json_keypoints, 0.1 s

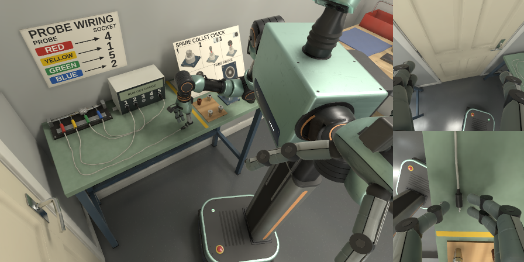R 335 -288 48, -1 1 -100, 50 -86 -1, 26, tips 0 -22 145, 12 21 146, -12 21 146. L 284 385 614, 71 18 -68, 23 -97 -2, 126, tips 0 75 145, 12 -74 147, -12 -74 147. Base. Camera 420 481 883, -13 -64 -76, -99 12 6
{"right": {"points": [335.9, -288.9, 167.9, 323.5, -268.4, 48.1, 346.7, -308.2, 47.7], "thumb": [0.0, -22.0, 145.3], "index": [11.5, 21.2, 146.4], "middle": [-11.5, 21.0, 146.5]}, "left": {"points": [199.2, 363.5, 695.9, 300.8, 314.1, 612.4, 267.9, 456.4, 616.0], "thumb": [0.0, 75.2, 145.4], "index": [11.5, -74.1, 146.5], "middle": [-11.5, -74.1, 146.5]}, "base": [0.0, 0.0, 0.000]}

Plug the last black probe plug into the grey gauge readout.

{"right": {"points": [334.6, -289.2, 157.4, 325.7, -273.3, 37.4, 343.9, -304.0, 37.3], "thumb": [0.0, -14.1, 142.3], "index": [11.5, 15.2, 144.4], "middle": [-11.5, 15.0, 144.5]}, "base": [0.0, 0.1, 0.000]}
